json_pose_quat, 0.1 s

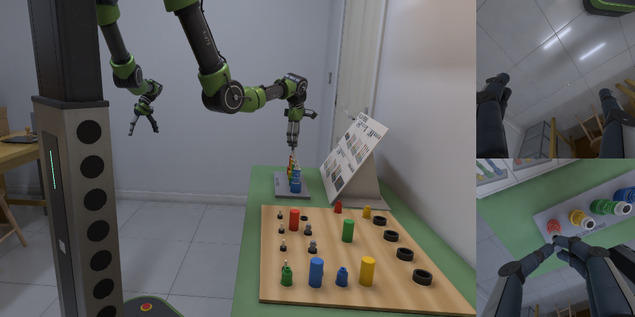R 643 -221 150, -7 -3 -100, -92 -38 8, 2, tips 0 -11 145, 12 8 146, -12 8 146. L 442 593 98, 0 0 -100, -100 0 0, 126, tips 0 75 145, 12 -74 147, -12 -74 147. Base. Camera -451 -983 433, 69 68 -26, 70 -71 2
{"right": {"position": [0.643, -0.221, 0.150], "rotation": [0.031, 0.831, -0.556, -0.022], "gripper": 0.002, "thumb": [0.000, -0.011, 0.145], "index": [0.012, 0.008, 0.146], "middle": [-0.012, 0.008, 0.146]}, "left": {"position": [0.442, 0.593, 0.098], "rotation": [0.001, 0.707, -0.707, 0.000], "gripper": 0.126, "thumb": [0.000, 0.075, 0.145], "index": [0.012, -0.074, 0.147], "middle": [-0.012, -0.074, 0.147]}, "base": [0.000, 0.000, 0.000]}

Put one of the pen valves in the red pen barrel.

{"right": {"position": [0.643, -0.222, 0.146], "rotation": [0.025, 0.831, -0.556, -0.015], "gripper": 0.000, "thumb": [0.000, -0.007, 0.144], "index": [0.012, 0.006, 0.146], "middle": [-0.012, 0.006, 0.145]}}
